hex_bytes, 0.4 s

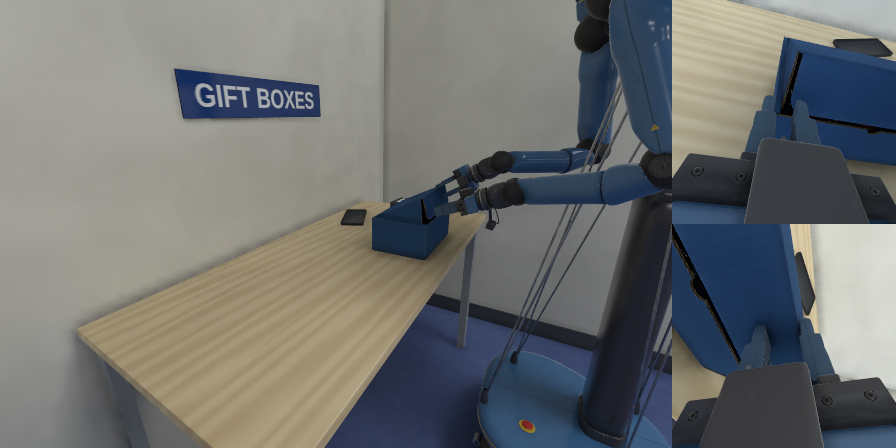R 397 263 1179, -71 51 48, -42 -86 29, 34. L 328 286 981, -78 36 51, 55 -2 84, 20. Base. Camera 471, -1 31 95, 100 4 0

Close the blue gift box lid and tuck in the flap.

7FF7678306638097F6AF0800800800800800800CA0800800800
